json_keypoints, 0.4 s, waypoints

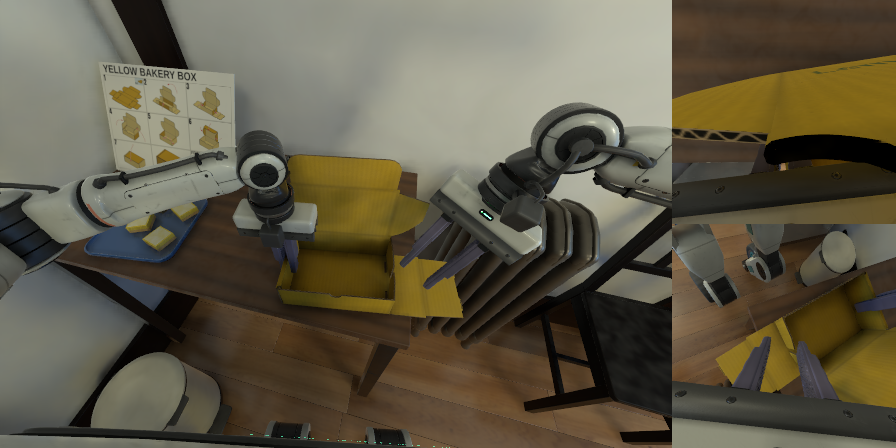R 377 -128 896, -7 39 -92, 63 73 25, 40. L 425 116 816, 0 0 -100, -5 -100 0, 9. Base. Head 3 49. Camera 148 4 1267, 66 3 -75, 5 -100 0
{"right": {"points": [385.9, -174.0, 1005.9, 357.8, -149.8, 887.9, 396.1, -105.8, 903.2]}, "left": {"points": [424.4, 116.0, 936.2, 423.9, 101.5, 816.2, 425.4, 130.3, 816.1]}, "base": [0.0, 0.0, 0.000], "head": [0.050, 0.849]}

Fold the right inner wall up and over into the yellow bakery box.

{"right": {"points": [384.8, -226.1, 995.8, 381.2, -237.1, 872.6, 387.2, -177.8, 881.9]}, "left": {"points": [424.6, 116.0, 934.3, 424.1, 104.0, 814.3, 425.4, 128.3, 814.3]}, "head": [0.052, 0.848]}
